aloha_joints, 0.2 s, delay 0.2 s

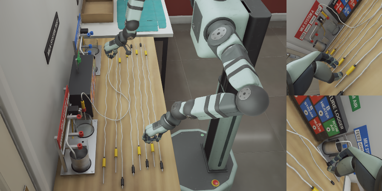R joints 116 -5 11 109 32 29 10, 513 -212 100, 3 -30 -95, 100 -4 4, 0, tips 11 29 104, 14 46 106, 6 37 56, -9 32 49. L joints 52 95 82 132 10 37 -86, 336 347 74, -1 1 -100, -100 1 1, 21, tips 13 -22 104, 20 -57 105, 5 -56 105, -9 -33 55. Torso joints 833. Base. Camera 437 1113 1039, -6 -73 -68, -100 7 1
[0.911, 1.660, 1.431, 2.300, 0.166, 0.643, -1.500, 0.27, 0.013, -0.022, 0.104, 0.020, -0.057, 0.105, 0.005, -0.056, 0.105, -0.009, -0.033, 0.055, 2.026, -0.093, 0.200, 1.909, 0.558, 0.509, 0.181, 0.00, 0.011, 0.029, 0.104, 0.014, 0.046, 0.106, 0.006, 0.037, 0.056, -0.009, 0.032, 0.049, 0.833, 0.000, 0.000, 0.000]

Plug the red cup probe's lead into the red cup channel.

[0.912, 1.658, 1.432, 2.299, 0.169, 0.643, -1.498, 0.27, 0.013, -0.022, 0.104, 0.020, -0.057, 0.105, 0.005, -0.056, 0.105, -0.009, -0.033, 0.055, 2.221, -0.101, 0.329, 2.197, 0.489, 0.712, 0.235, 0.00, 0.015, 0.049, 0.096, 0.018, 0.025, 0.095, 0.006, 0.037, 0.056, -0.009, 0.032, 0.049, 0.833, 0.000, 0.000, 0.000]
